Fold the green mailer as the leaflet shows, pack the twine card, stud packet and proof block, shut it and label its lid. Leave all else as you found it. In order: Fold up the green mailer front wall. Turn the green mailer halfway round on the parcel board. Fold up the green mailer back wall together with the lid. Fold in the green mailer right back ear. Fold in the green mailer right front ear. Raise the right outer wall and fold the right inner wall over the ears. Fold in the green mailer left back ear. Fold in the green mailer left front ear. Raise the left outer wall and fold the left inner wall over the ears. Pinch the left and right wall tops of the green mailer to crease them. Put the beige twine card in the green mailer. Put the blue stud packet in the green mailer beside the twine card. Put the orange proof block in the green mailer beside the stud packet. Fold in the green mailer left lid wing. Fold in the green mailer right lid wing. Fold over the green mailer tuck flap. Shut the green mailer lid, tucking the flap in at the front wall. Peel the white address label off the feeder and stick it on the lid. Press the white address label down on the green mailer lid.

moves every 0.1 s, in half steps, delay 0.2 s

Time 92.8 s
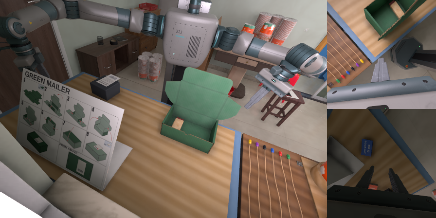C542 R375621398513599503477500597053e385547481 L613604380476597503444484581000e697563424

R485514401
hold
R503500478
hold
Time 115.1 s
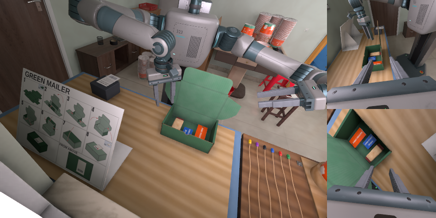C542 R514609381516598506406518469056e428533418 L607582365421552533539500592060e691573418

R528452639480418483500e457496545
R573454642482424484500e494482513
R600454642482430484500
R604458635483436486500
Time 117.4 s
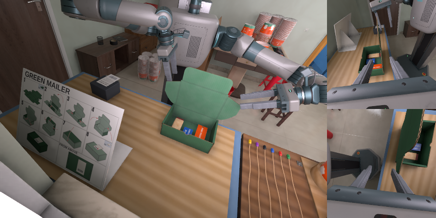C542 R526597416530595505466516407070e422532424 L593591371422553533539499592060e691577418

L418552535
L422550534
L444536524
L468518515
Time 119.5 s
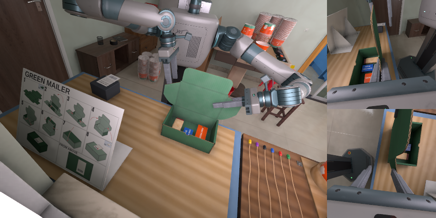C542 R525598406525597493462503407070e425529422 L573604379421553531537500593003e687585416

R572498451
R582498467
R581498475
R559498485
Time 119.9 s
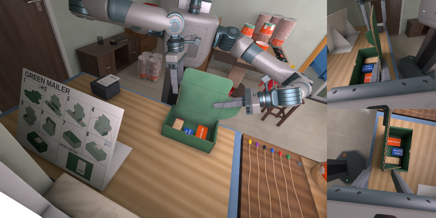C542 R533598394523597491461501408070e434528416 L573605380421553532537500593003e687584416

hold
R511498499
R501498503
hold
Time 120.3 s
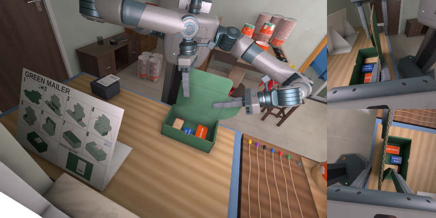C542 R544598391523597491461500408070e444528410 L573605380422553532538500592003e687584415

hold
R499498504498500499460 L540494485500498500540
R499498504498500499460 L579490468500498500540
R499498504500500500460 L613486454500498500540
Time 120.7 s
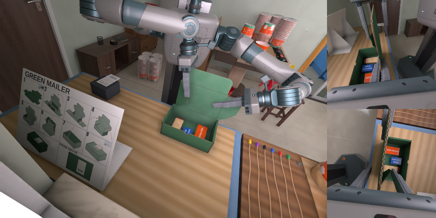C542 R544598391524597490461500408070e444528410 L573605380422553533539500592002e686584415

R499498502500500500477 L624484453500500500529
L626484452
L623484461
L605488499
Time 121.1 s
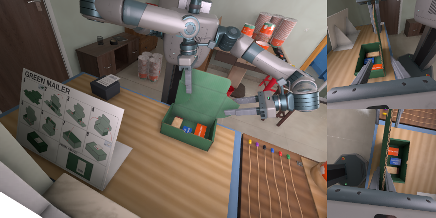C542 R545598391524597490461500408011e444528410 L588603374421553532538500592070e690582419

R497498503500500500496 L579492544
L543498576e549474570
L510500587
L472498569
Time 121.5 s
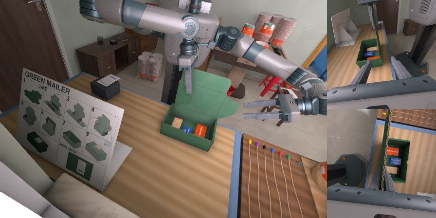C542 R545598391524597490462500408011e444528410 L606601371421552532538500592070e695579425

L444500539
L431498499
L433498466
L436498451
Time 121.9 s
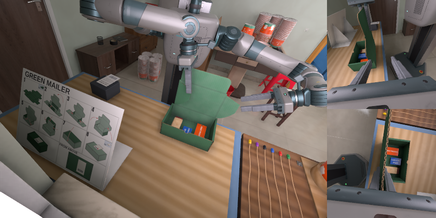C542 R544598391524597490462500408011e444528410 L604601382421553532538500593070e701576433

L431498451
L423498465
L416498482
L415498503e462510455
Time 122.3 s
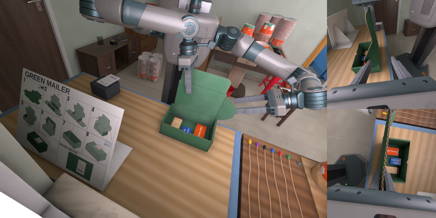C542 R544598391524597490461500408011e444528410 L594602376422553533538500592070e694580424

L416498522
L420496536
L425496539
L446496531
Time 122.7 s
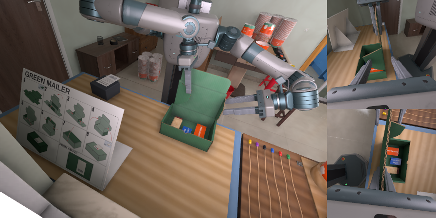C542 R544598391524597490461500408011e444528410 L581602375422553533538500592070e688582416

L469498520
hold
hold
hold
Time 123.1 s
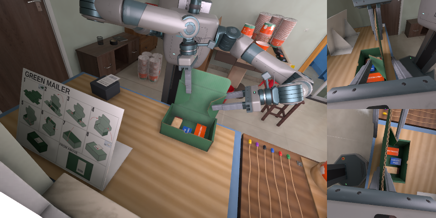C542 R544598391524597490461500408011e444528410 L571601379422553532538500592070e686583414

hold
R499500502500498500540 L497498503500500500460
R499500502500498500540 L499498502500500500460
R499498502500500500540 L499498502500500500460
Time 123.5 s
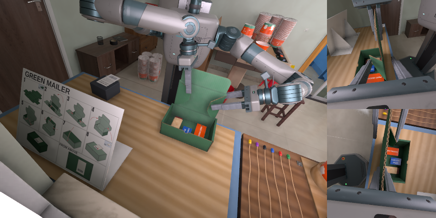C542 R544598391524597490461500408011e444528410 L571601380421553532538500592070e686583414

R499498502500500500540 L499498502500500500473
R497498501500500500537
hold
hold
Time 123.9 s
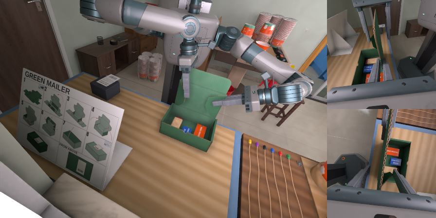C542 R545598391524597490462500408090e445528410 L571601380421553532538500593009e686583414

L497498501500500500497
R494476506
R484438510e483466520
R475400513e477446533
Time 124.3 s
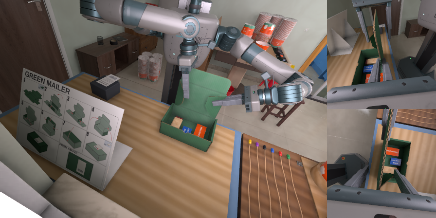C542 R544598391524597490462500408090e445528410 L571601380421553533538499592008e686583414

R468378515
R469370518
R471370520497500501500
R487388534491502510500
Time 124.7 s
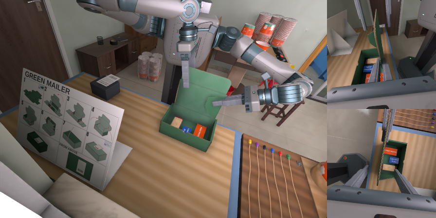C542 R541583392524597490462500408090e442521414 L571601380421553533538499592008e685583414

R517420560478504523500
R545460577468506536500e617372526
R562496582458506546500
R559528567453506548500
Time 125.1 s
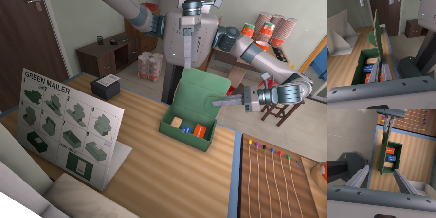C542 R540566398517597483461491408090e443509420 L571601380421553533538499592008e685583414

R544560539450506547500
R527578508449504541500
R510582482451502535500
R497570461460500527500
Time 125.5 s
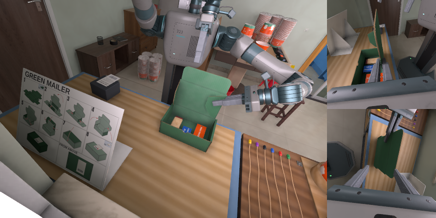C542 R549571408490590458465458417090e471488424 L571601380421553533538500592008e685583414

R483550442471500518500
R473538431480500510500e526520483
R468538427484500505500
R471548432484500505500
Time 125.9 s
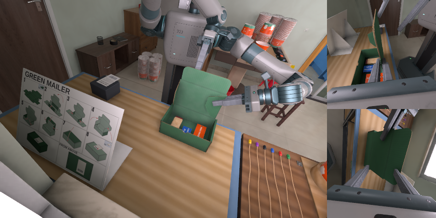C542 R549582401476577440472436428090e494486424 L571601380421553533538499593008e685583414

R475562440486500506500 L498498506497502501500
R482574457486500506500
R489582474486500504500
R495572490489498503500
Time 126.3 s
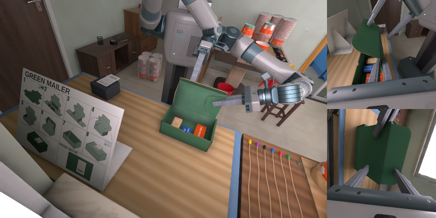C542 R545590390473569433475428436090e496490421 L571601379421553532537499593008e685583414

hold
R497524501
hold
hold
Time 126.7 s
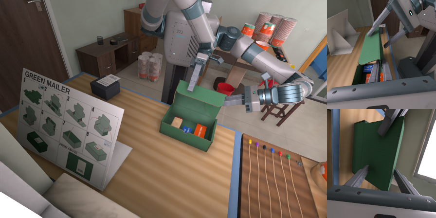C542 R544599387472563428477423441090e504498416 L571601379421553532537499593008e685583414

hold
R499502504503500499489 L497498503498502499540
L497498503498502499540
L497498503498502499540
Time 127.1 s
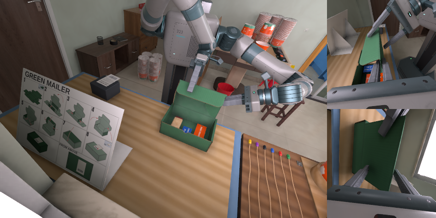C542 R544600387472563428477423441090e505498416 L571601380421553532537499593008e685583414

R498504506
L499496502
R498502506504500501500 L519482493
L545466485
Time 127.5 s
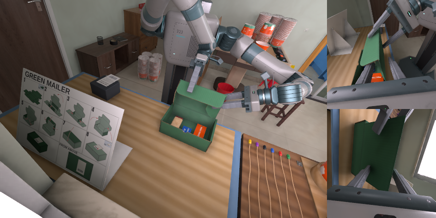C542 R544600387472563427477422441080e505498416 L571602380422553532538500593050e685583414

L567450475
R499502504503500499497 L579446470
R499502504503500499496 L581444469
R497504503504500499500 L582446465
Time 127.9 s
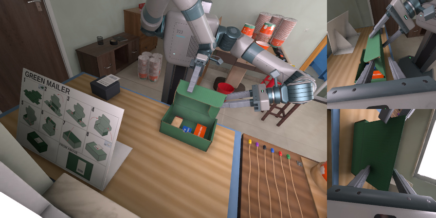C542 R544600387472563428477422441079e505498416 L578596377422553532538500592050e687581415

R494508494514500494500 L582460452497502495500
R489512482529500488500e417508484 L581480435495502488500e490472480
R486518472541500483500 L555500419491502481500
R483522467548500481500 L521516406489502474500
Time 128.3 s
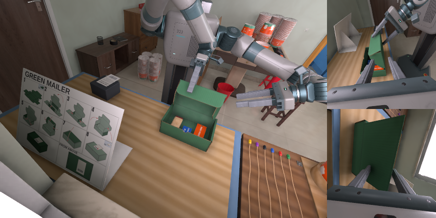C542 R544600387473566430476425439077e503498415 L592589370422554532538500592050e689577417

R483524467550500480500 L474522408489500469500
R484528470551500478500 L439522420489500469500
R486530472551498478500 L435514446491500476500
R487532475551498478500
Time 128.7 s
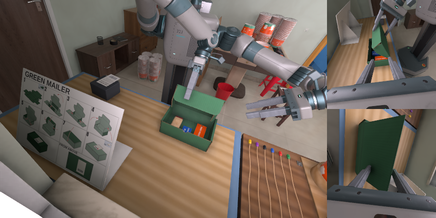C542 R541602381480583449469445423077e484501413 L595591355430565530539500592050e682573408

R488534477549498478500
R490536478549500478500
R490538480549500478503
R490538480549500478500
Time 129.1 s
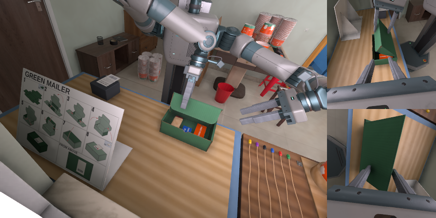C542 R539607376491596474465472411077e468511409 L589593350436572528539499592050e674571400

R491540482548500480500
R492540485546500479497
R493540487546500479500
R493540489545500478500
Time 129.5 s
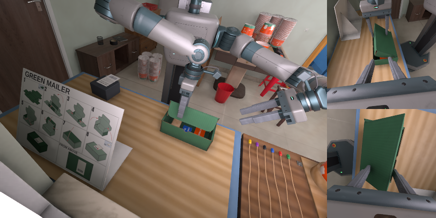C542 R537613372501600501463502407080e460525405 L588593350436572528539500592050e674571400

R495532494535500482500 L497498501
hold
hold
hold
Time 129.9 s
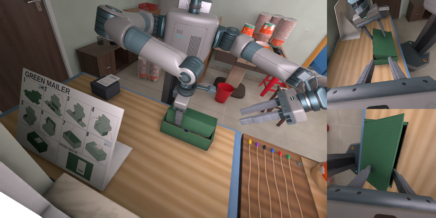C542 R537619371512596525464527411078e459539402 L588593350436572528539500592050e674571400

hold
hold
L461514517499500497460
L425530533499498497460
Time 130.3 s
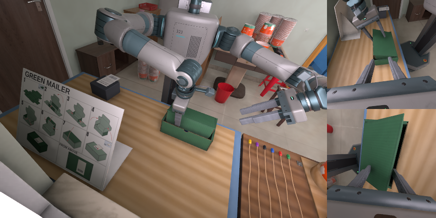C542 R537620371513596526465529411078e458541401 L588593350436572528539500592050e674571400

L394544544499498497460
L386548548499498497483
L387548546499500497500e465524478
L394550542499500497500
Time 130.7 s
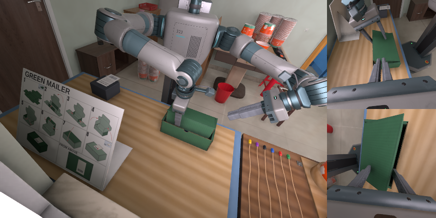C542 R537620370513596526465529411078e458541401 L577598354437573527539500592000e672573399

L420552521499500497500
L449550503
R499500502500500500500 L475536494
hold
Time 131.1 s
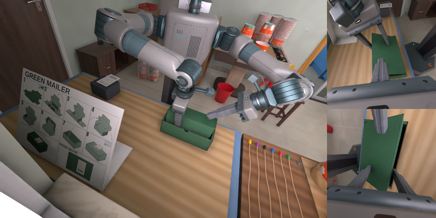C542 R537620370513596526465529411078e458541401 L561606360438574526539500592000e666577396

hold
hold
hold
R494460492500500500516
R486422483e504462508
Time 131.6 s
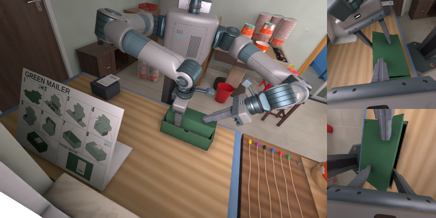C542 R537620370513596526464529411078e458541401 L559610359438574526539500592000e664579395

R467394484e488444517
R446394498 L497500501
R420412521 L497512497
R399432542 L495524494
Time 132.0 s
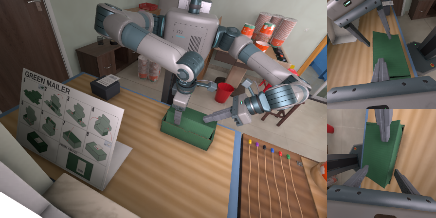C542 R535611368513596526464529411094e458536402 L559610359438574526539500592000e664579395

R386448556 L494534492
R387458561 L494536492
R418470548 L495536494
R454484527 L497536497
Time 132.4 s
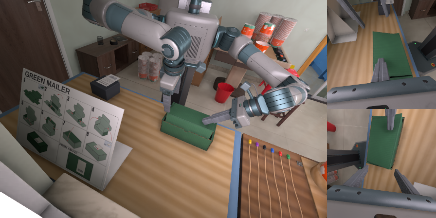C542 R521598373513596526464529411094e445529409 L559613358438574526539500592000e664581395

L497538497
L499536497
L498526499
R499498504
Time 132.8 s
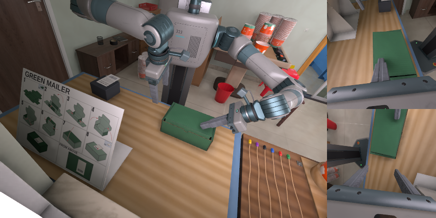C542 R510595379513596526464529411094e435528415 L558619357438574526538500592000e663584395

hold
hold
hold
R473514540517478507460e509508492 L499462504501496498500
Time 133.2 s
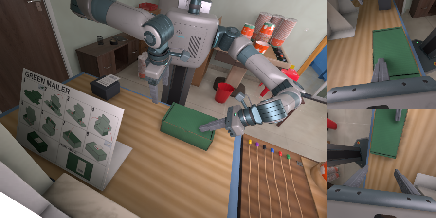C542 R510595379513596526464529411094e435528415 L558622356438574526538500592000e662586395

R446528577533456515460 L498430506502490494500
R426540609548438521460 L497418516507468483500
R419542619552432522478e529524475 L495432528513446473500
R414540620554428523500e541500477 L495452536518428464500
